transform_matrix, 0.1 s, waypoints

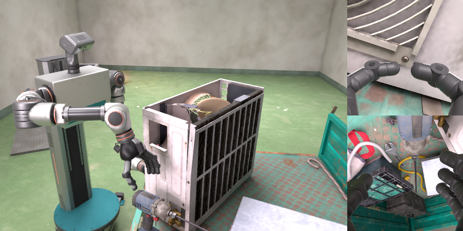R 802 -277 1005, 40 8 -91, -3 100 7, 82, tips 0 -51 145, 23 49 147, 0 49 147, -23 49 147. L 643 58 742, 100 -1 0, -1 -97 26, 12, tips 0 16 129, 23 -101 131, 0 -14 130, -23 -101 131. Base. Camera 1362 -867 1583, -55 74 -39, 80 60 1
right matrix: -0.917 -0.028 0.399 0.802 0.003 0.997 0.078 -0.277 -0.400 0.072 -0.914 1.005; gripper: 0.082; thumb: 0.000 -0.051 0.145; index: 0.023 0.049 0.147; middle: 0.000 0.049 0.147; ring: -0.023 0.049 0.147
left matrix: 0.002 -0.010 1.000 0.643 0.257 -0.966 -0.010 0.058 0.966 0.257 0.001 0.742; gripper: 0.012; thumb: 0.000 0.016 0.129; index: 0.023 -0.101 0.131; middle: 0.000 -0.014 0.130; ring: -0.023 -0.101 0.131
base: 0.000 0.000 0.000

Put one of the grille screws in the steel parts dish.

right matrix: -0.916 -0.029 0.399 0.802 -0.001 0.998 0.070 -0.277 -0.400 0.064 -0.914 1.005
left matrix: 0.002 -0.010 1.000 0.659 0.257 -0.966 -0.010 0.058 0.966 0.257 0.001 0.740; index: 0.023 -0.103 0.128; middle: 0.000 -0.015 0.131; ring: -0.023 -0.104 0.129
